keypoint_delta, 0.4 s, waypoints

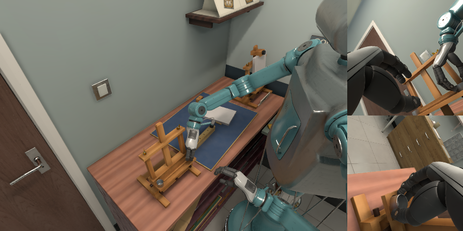R 35 770 626, -16 99 -4, -25 -8 -97, 24, tips 15 27 125, 24 67 125, 7 65 126. L 146 714 468, -75 43 50, 39 90 -18, 38, tips 15 -21 124, 24 -73 125, 6 -73 125. Base. Camera 1696, -4 64 77, 100 6 0

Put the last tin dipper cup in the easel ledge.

R499491501503501511498499489t500494500i500508500m500509500 L494431463515486535515475527t500501500i500499500m500499500 B500500500
